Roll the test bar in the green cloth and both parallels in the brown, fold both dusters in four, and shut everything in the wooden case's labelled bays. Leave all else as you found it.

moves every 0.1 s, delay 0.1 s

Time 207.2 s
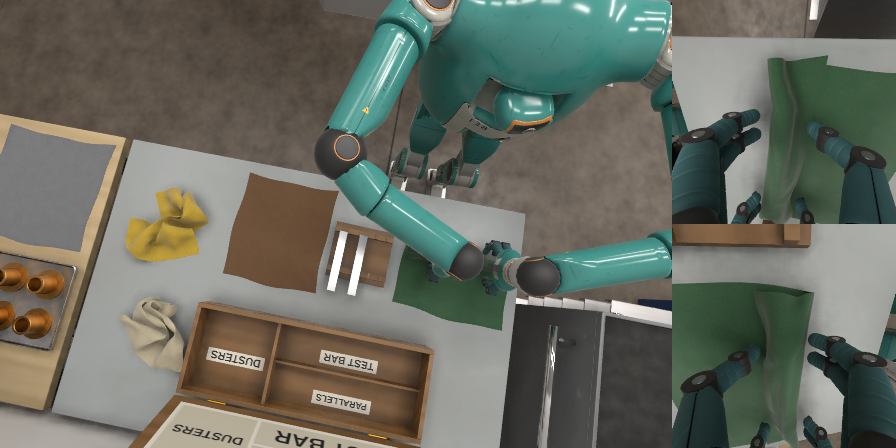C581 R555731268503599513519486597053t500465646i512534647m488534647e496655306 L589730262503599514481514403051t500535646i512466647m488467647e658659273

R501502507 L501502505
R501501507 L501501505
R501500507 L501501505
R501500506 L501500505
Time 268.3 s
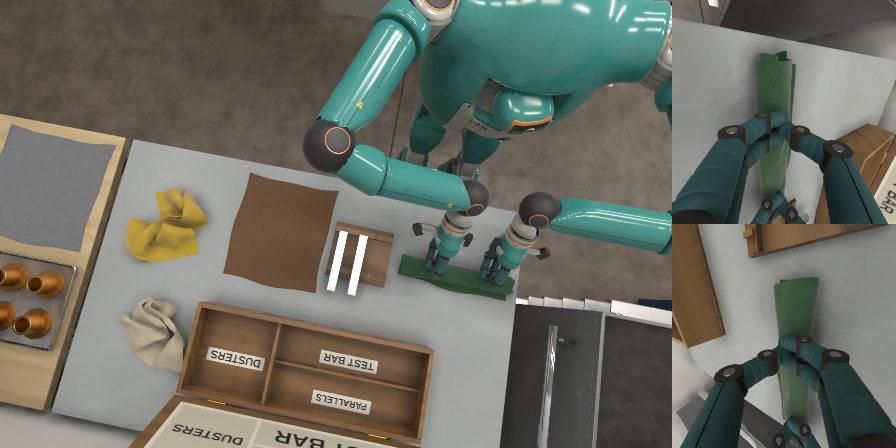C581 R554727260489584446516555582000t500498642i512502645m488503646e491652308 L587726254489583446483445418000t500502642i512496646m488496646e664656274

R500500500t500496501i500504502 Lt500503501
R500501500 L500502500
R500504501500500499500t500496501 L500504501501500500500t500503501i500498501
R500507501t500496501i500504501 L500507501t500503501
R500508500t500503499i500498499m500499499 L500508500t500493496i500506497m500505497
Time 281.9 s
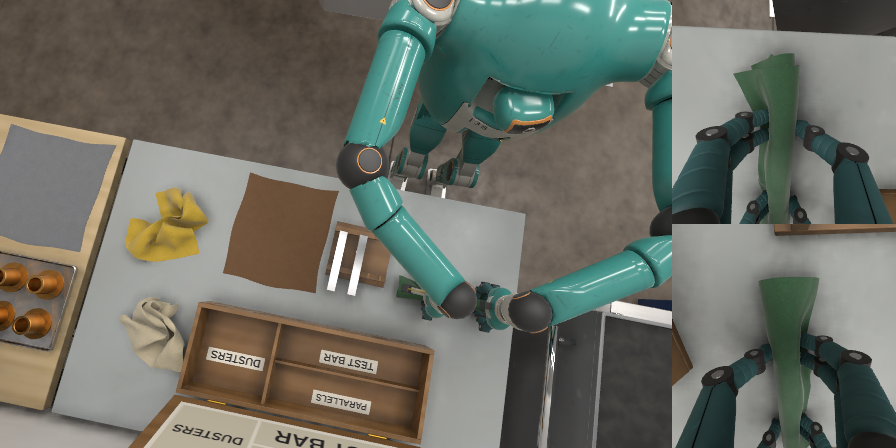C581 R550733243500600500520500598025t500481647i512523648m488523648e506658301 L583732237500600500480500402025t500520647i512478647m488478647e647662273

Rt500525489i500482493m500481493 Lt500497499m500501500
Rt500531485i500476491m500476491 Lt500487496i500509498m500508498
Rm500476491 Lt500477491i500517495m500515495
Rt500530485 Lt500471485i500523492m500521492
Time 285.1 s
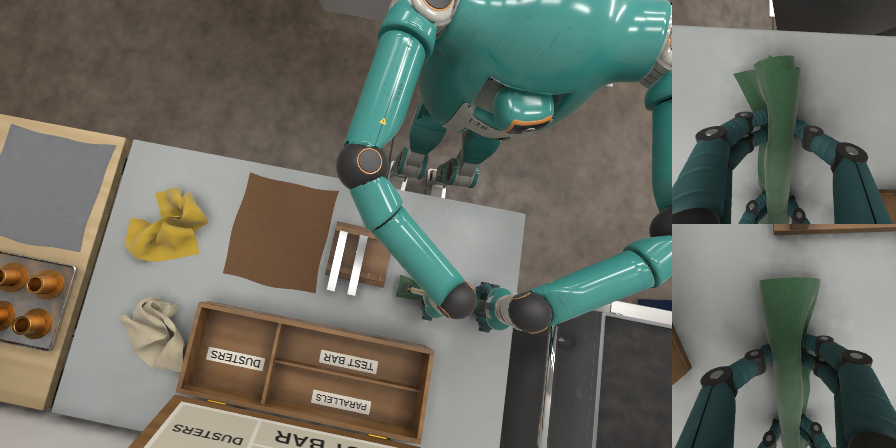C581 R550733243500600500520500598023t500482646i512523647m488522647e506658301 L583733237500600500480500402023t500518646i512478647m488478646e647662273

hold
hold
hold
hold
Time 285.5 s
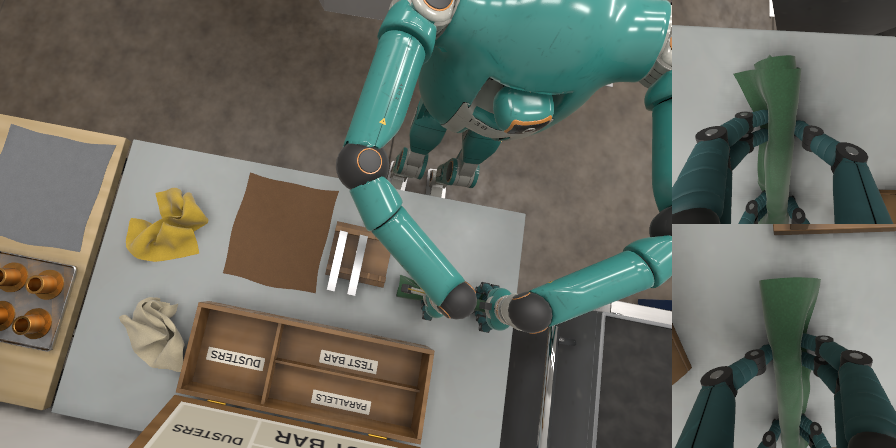C581 R550733243501600500520500598023t500482646i512523647m488522647e506658301 L583733237500600500480500402023t500518646i512478647m488478646e647662273

hold
hold
hold
hold
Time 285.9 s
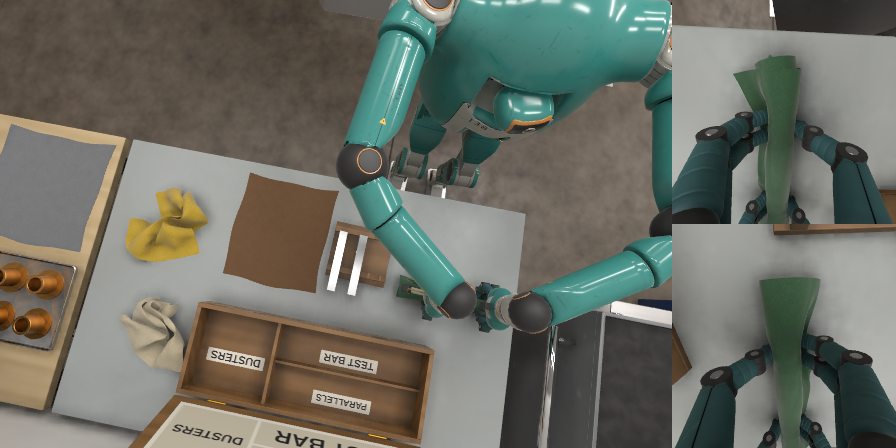C581 R550733243500600500520500598023t500483646i512523647m488522647e506658301 L583733237500600500481500402023t500518646i512478647m488478646e647662273

hold
R500502500
R500501500 L500501500
L500500500
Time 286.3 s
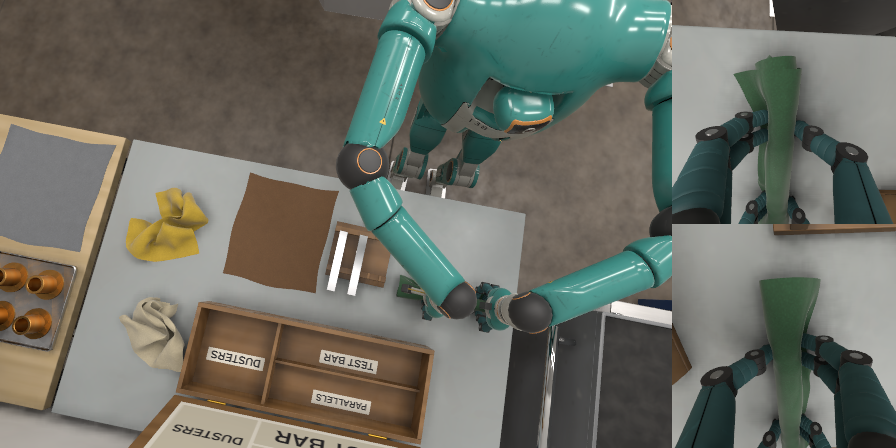C581 R550733243500600500520500598023t500483646i512523647m488523647e506658301 L583733237500600500481500402023t500518646i512478647m488478646e647662273

hold
hold
hold
R500501500
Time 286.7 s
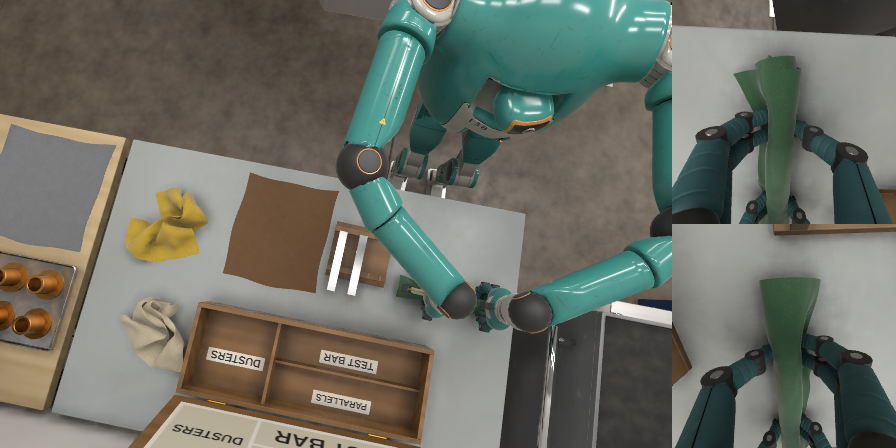C581 R550733243500600500520500598023t500483646i512523647m488523647e506658301 L583733237500600500480500402023t500518646i512478647m488478646e647662273

hold
R500500500 L500499500
R500499500 L500498500
R500497500 L500495499
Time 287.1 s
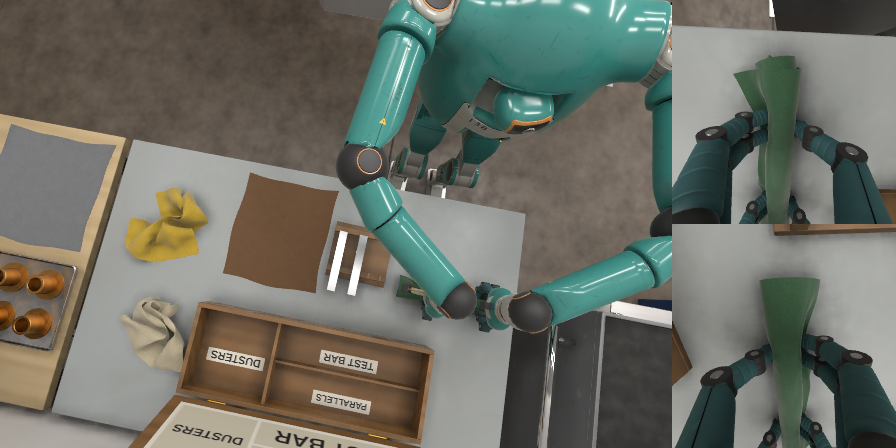C581 R550733243500600500520500598023t500482646i512523647m488523647e506658301 L583732237500600500480500402023t500518646i512478647m488478646e647662273

R500495500 L500493499
hold
R500497500
hold
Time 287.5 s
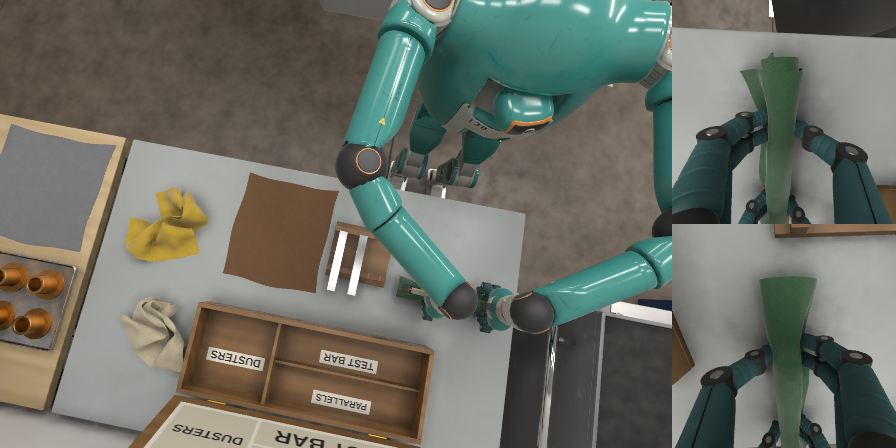C581 R550732243500600500519500598024t500483646i512523647m488523648e506658301 L583731237500600500480500402023t500517645i512478647m488478646e648661273

hold
hold
R500494500 L501495501
R500489500 L501490501
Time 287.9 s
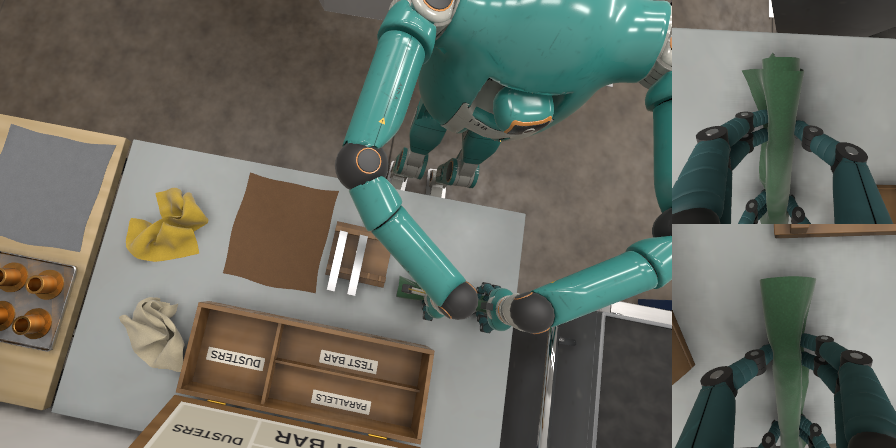C581 R550732243500600500519500598023t500482646i512523647m488523648e506657301 L583731237500600499480499402022t500517645i512478647m488478646e648661273

R499483499 L500485500
R499480499e498486500 L500482500
R499478499e499485501 L500479499501500499500
R499477499e499487501 L500479499
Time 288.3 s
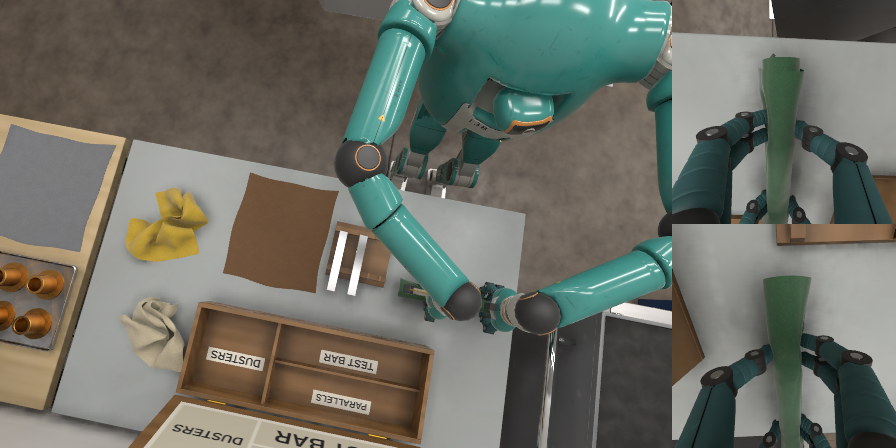C581 R550726242501600500519500598023t500483646i512523647m488523648e505654302 L583725237500600499480499402022t500517645i512478647m488478646e648658273

R499476499e499487501 L500478499
R500479499 L501481500
R500477498 L501479499
R499477498 L500478498
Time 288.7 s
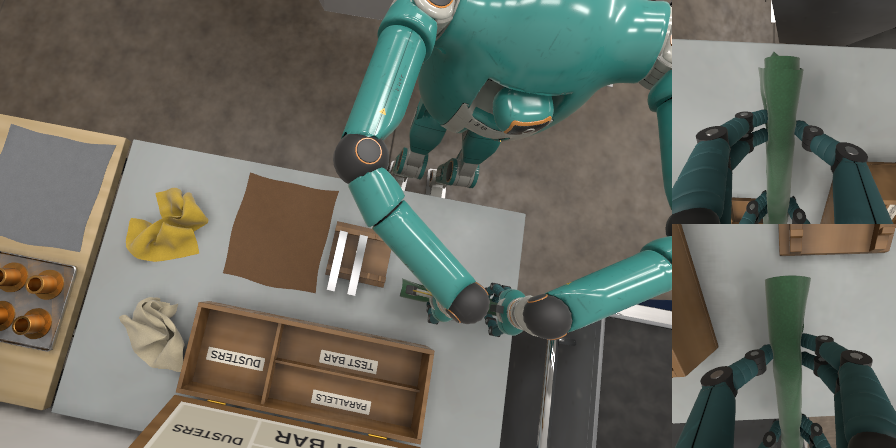C581 R550717242500600500519500598023t500483646i512523647m488523648e505649302 L583717236500600500480500402023t500517646i512478647m488477646e648653273

R499478498 L499478498
R499479498 L499480498
R499481498 L500481498
R500484499 L500485498
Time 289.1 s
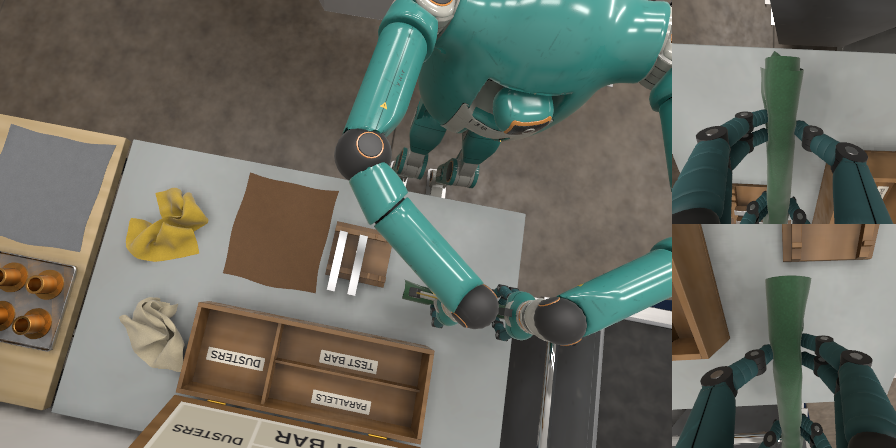C581 R550708241501600500520500598023t500483646i512523647m488523648e505645302 L583708235500600500480500402023t500517646i512478647m488477646e647649273

R500488499500500500500 L500488499
R500491499 L500492499
L500496500
L500498500
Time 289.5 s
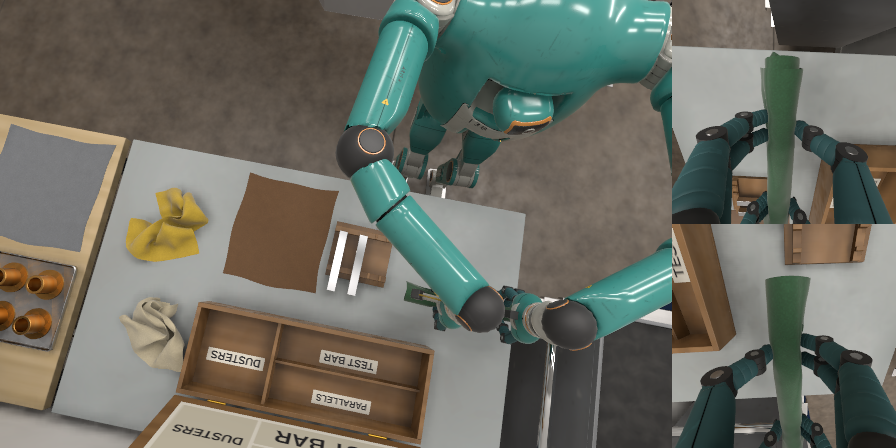C581 R550703240501600500520500598023t500483646i512523647m488523648e506643302 L583703235500600500480500402023t500518646i512478647m488478646e647646273

hold
hold
hold
hold
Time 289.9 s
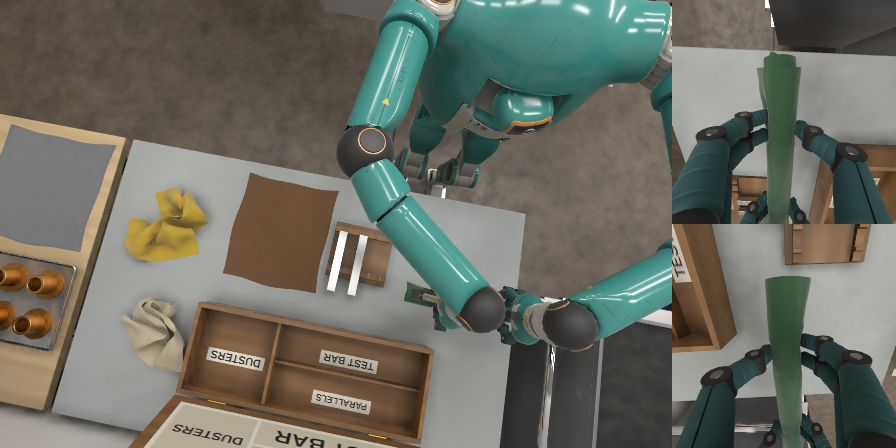C581 R550703240501600500520500598023t500482646i512523647m488523648e506643302 L583702235500600500480501402024t500518646i512477647m488477646e647646273

hold
hold
hold
hold
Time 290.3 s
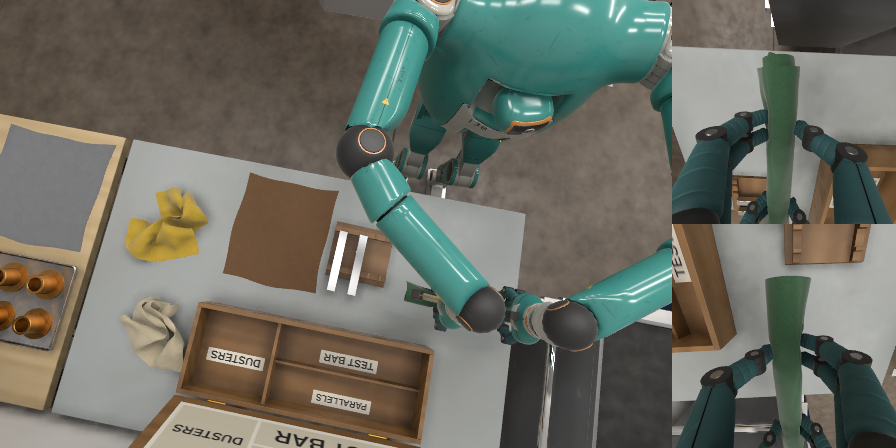C581 R550703240501600500520500598023t500482646i512523647m488523648e506643302 L583702235500600500480500402024t500518646i512477647m488477646e647646273

hold
hold
hold
hold
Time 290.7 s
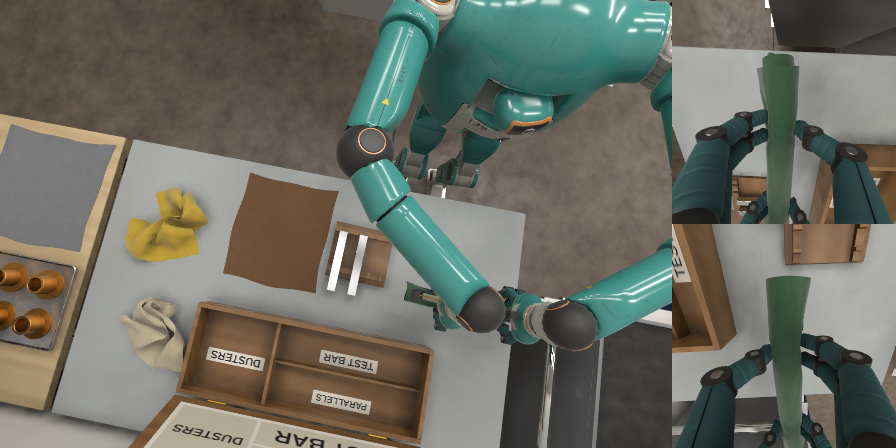C581 R550703240501600500520500598023t500482646i512523647m488523648e506643302 L583702235500600500480500402024t500518646i512477647m488477646e647646273

hold
hold
hold
hold
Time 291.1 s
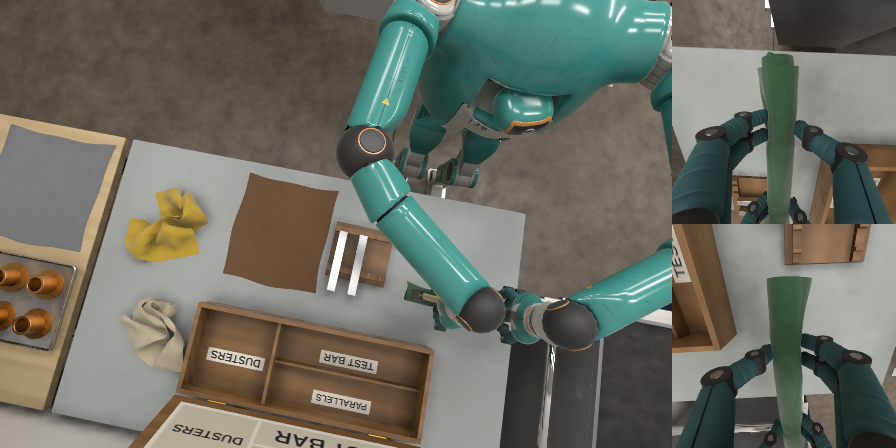C581 R550703240501600500520500598023t500482646i512523647m488523648e506643302 L583703235500600500480501402024t500518646i512476648m488477646e647646273

hold
hold
hold
hold
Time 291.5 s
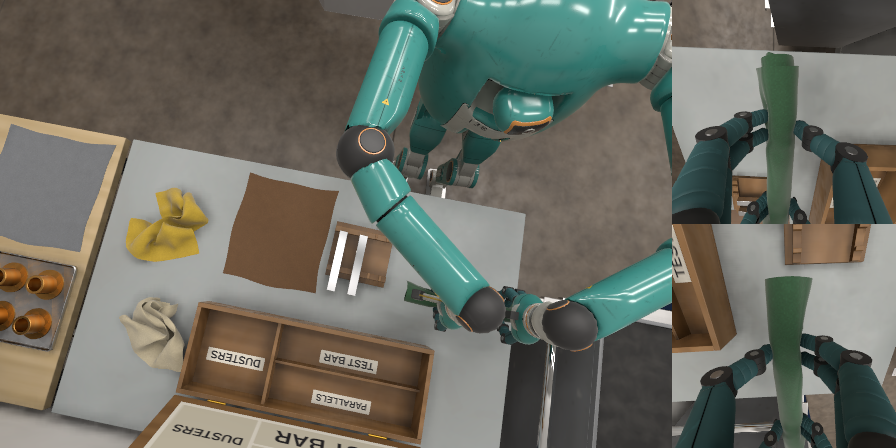C581 R550703240501600500520500598023t500482646i512523647m488523648e506643302 L583703235500600500480501402024t500518646i512477647m488477646e647646273

Lm500522492
hold
hold
hold
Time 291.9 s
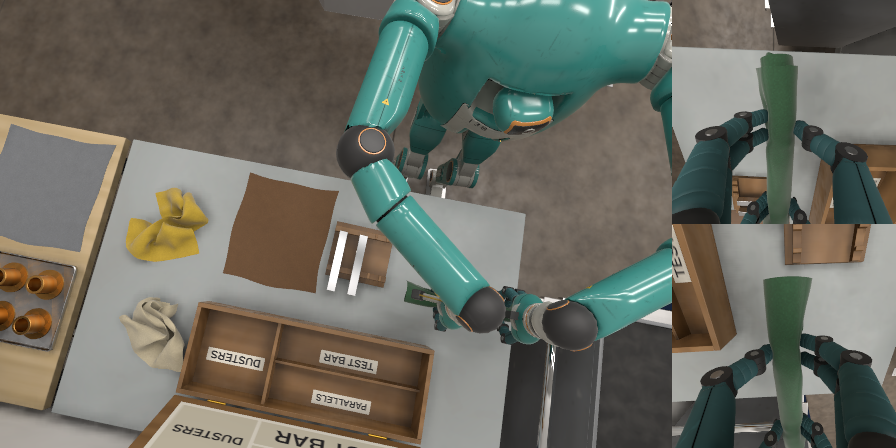C581 R550703240501600500520500598023t500482646i512523647m488523648e506643302 L583703235500600500480501402024t500517646i512476648m488477647e647646273

hold
hold
hold
hold
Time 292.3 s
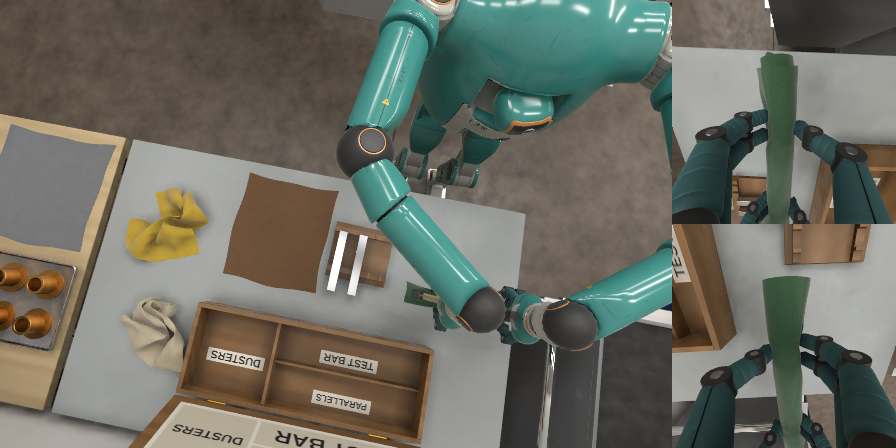C581 R550703240501600500520500598023t500482646i512523647m488523648e506643302 L583703235500600500480500402024t500518646i512477647m488477647e647646273

hold
hold
hold
hold
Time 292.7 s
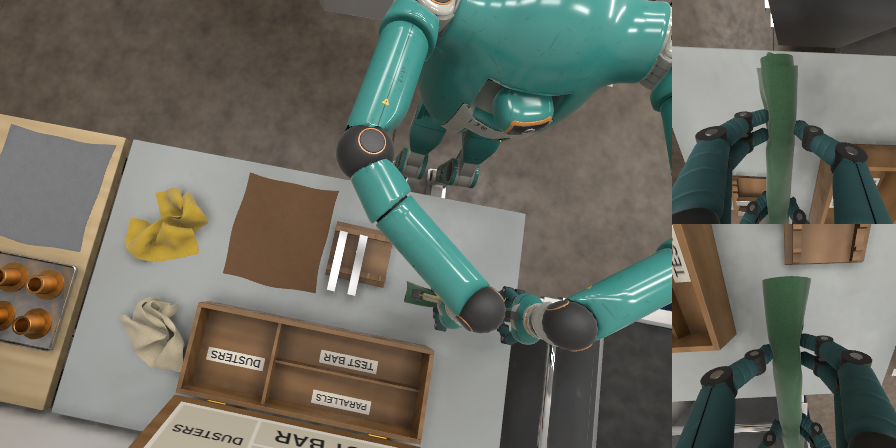C581 R550703240501600500520500598023t500482646i512523647m488523648e506643302 L583703235500600500480500402024t500518646i512477647m488477647e647646273

hold
hold
hold
hold
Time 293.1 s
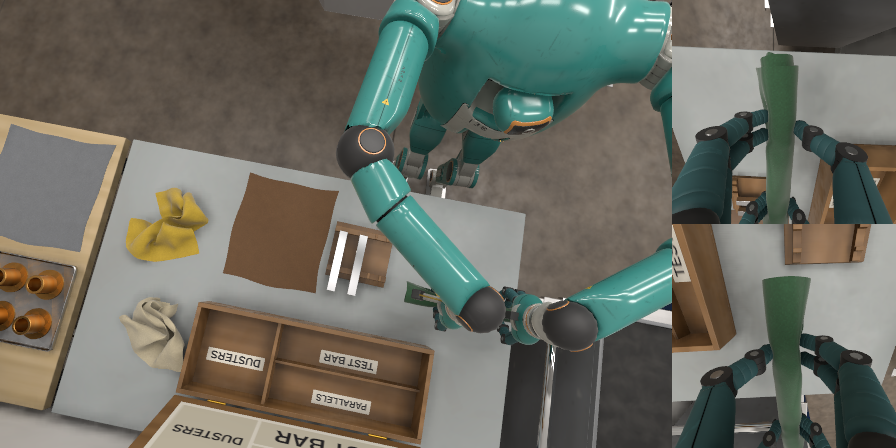C581 R550703240501600500520500598024t500482646i512523647m488523648e506643302 L583703235500600500480500402024t500518646i512477647m488477647e647646273

hold
hold
hold
hold
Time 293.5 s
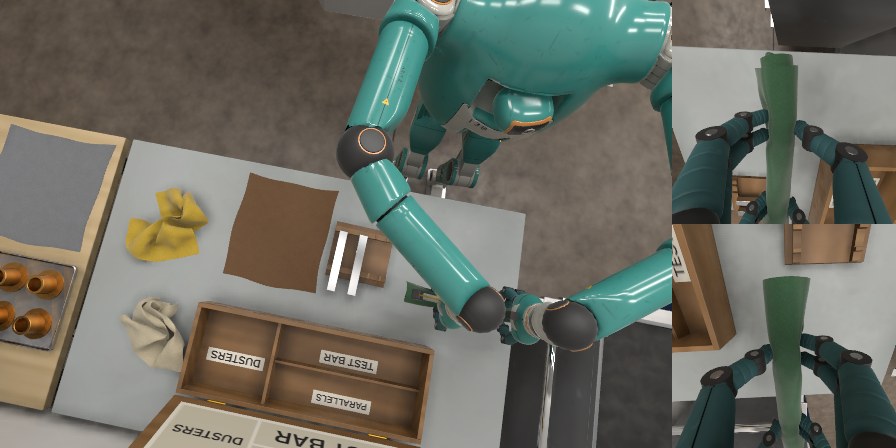C581 R550703240501600500520500598023t500482646i512523647m488523648e506643302 L583703235500600500480500402024t500518646i512477647m488477647e647646273

hold
hold
hold
hold
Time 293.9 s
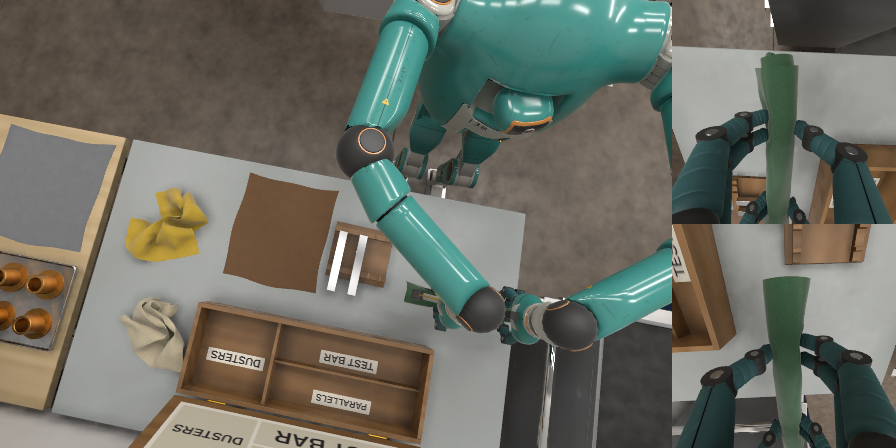C581 R550703240501600500520500598024t500482646i512523647m488523648e506643302 L583703235500600500480500402024t500518646i512477647m488477646e647646273

hold
hold
hold
hold
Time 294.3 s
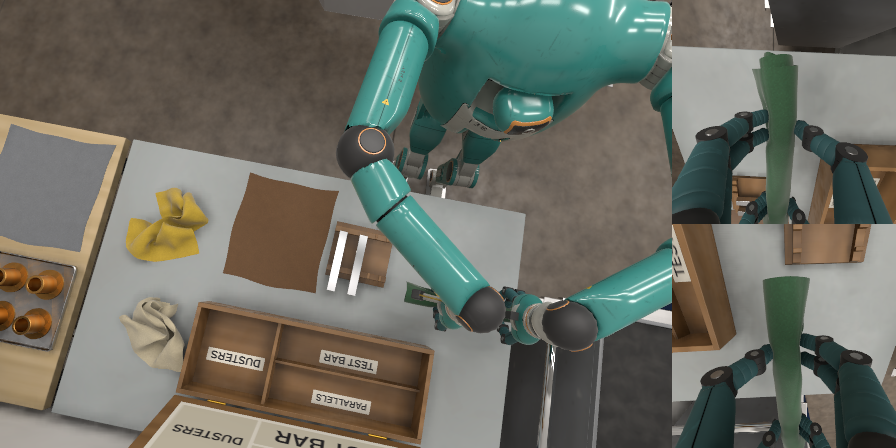C581 R550703240501600500520500598023t500482646i512523647m488523648e506643302 L583703235500600500480500402024t500518646i512477647m488477646e647646273

hold
hold
hold
hold
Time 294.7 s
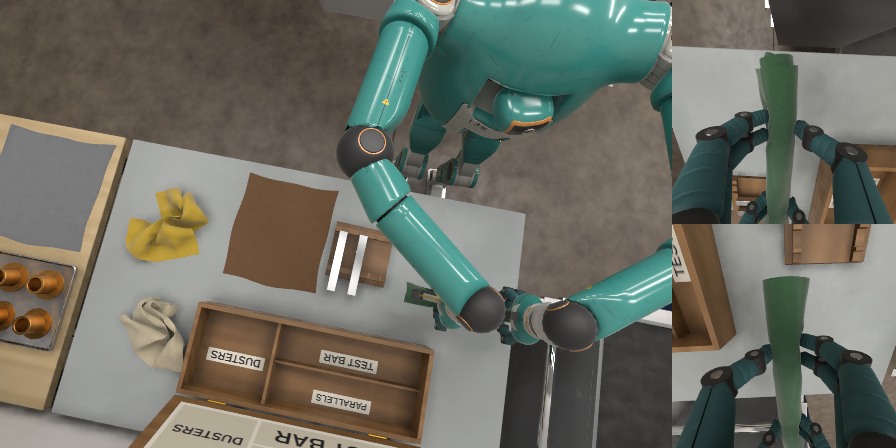C581 R550703240501600500520500598023t500482646i512523647m488523648e506643302 L583703235500600500480500402024t500518646i512477647m488477646e647646273

hold
hold
hold
hold
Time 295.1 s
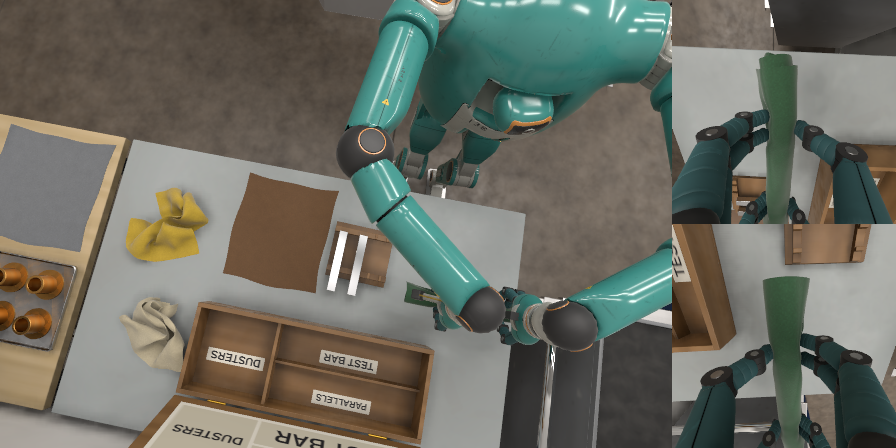C581 R550703240501600500520500598023t500482646i512523647m488523648e506643302 L583703234500600500480500402024t500518646i512477647m488477646e647646273

hold
hold
hold
hold
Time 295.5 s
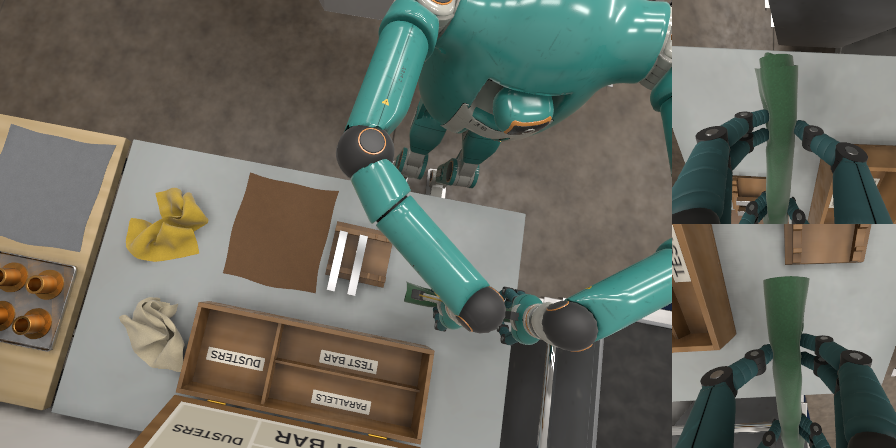C581 R550703240501600500520500598023t500482646i512523647m488523648e506643302 L583703234500600500480500402024t500518646i512477647m488477646e646646273

hold
hold
hold
hold
